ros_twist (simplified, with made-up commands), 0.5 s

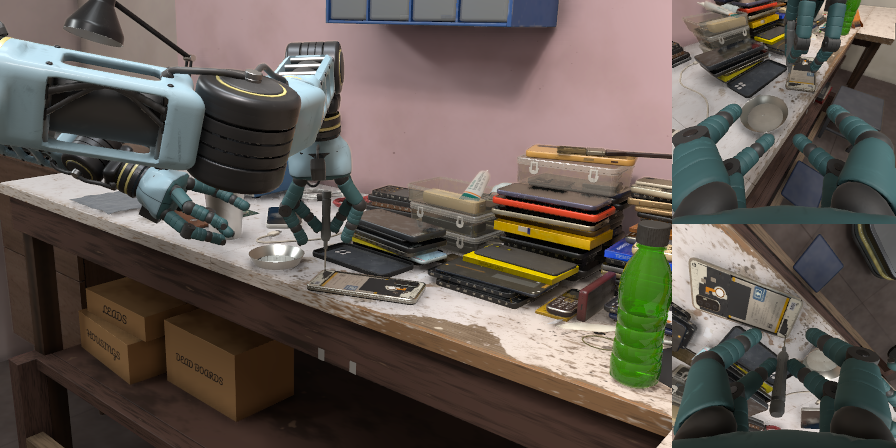R 576 -203 788, 13 4 -99, -71 70 -6, 44, tips 19 -30 131, 19 30 131, -19 10 129, -19 -14 131. L 514 -62 778, 52 -74 -42, -82 -57 0, 87, tips 19 52 131, 19 -51 131, -19 -18 131, -19 18 131. Camera -100 -897 1070, 68 68 -27, 71 -71 1

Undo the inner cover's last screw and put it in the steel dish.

right_twist: {linear: {x: 0.020, y: -0.008, z: 0.000}, angular: {x: -0.01, y: -0.01, z: 1.26}}
right_gripper: {position: 0.044}
right_thumb: {thumb_x: 0.000, thumb_y: 0.000, thumb_z: 0.000}
right_index: {index_x: 0.000, index_y: 0.000, index_z: 0.000}
right_middle: {middle_x: 0.000, middle_y: 0.000, middle_z: 0.000}
right_ring: {ring_x: 0.000, ring_y: 0.000, ring_z: 0.000}
left_twist: {linear: {x: 0.000, y: 0.000, z: 0.000}, angular: {x: 0.00, y: 0.00, z: 0.00}}
left_gripper: {position: 0.086}
left_thumb: {thumb_x: 0.000, thumb_y: 0.000, thumb_z: 0.000}
left_index: {index_x: 0.000, index_y: 0.000, index_z: 0.000}
left_middle: {middle_x: 0.000, middle_y: 0.000, middle_z: 0.000}
left_ring: {ring_x: 0.000, ring_y: 0.000, ring_z: 0.000}
